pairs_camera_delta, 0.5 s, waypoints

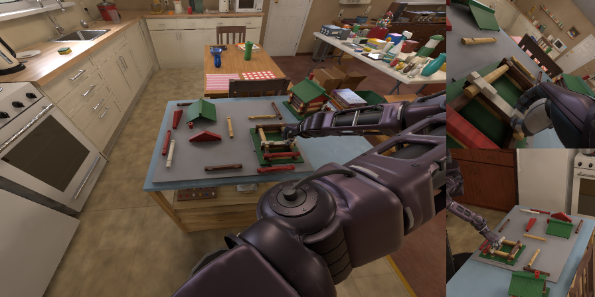R 277 -33 649, 1 64 77, -9 -76 64, 14, tips 12 26 104, 20 53 105, 5 52 106, -8 35 48, -18 34 44. Base. Head -45 49. Camera 1357, 0 -65 -76

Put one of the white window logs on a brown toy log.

position x=+0 y=+0 z=+0 rotation rx=-0.1 ry=+0.1 rz=+0.1 grip=+14 thumb thumb_x=+0 thumb_y=-7 thumb_z=+0 index index_x=+0 index_y=+7 index_z=+0 middle middle_x=+0 middle_y=+8 middle_z=+0 ring ring_x=+0 ring_y=-1 ring_z=+3 little little_x=+0 little_y=-1 little_z=+3 | base forward=+0 left=+0 turn_left=+0.0
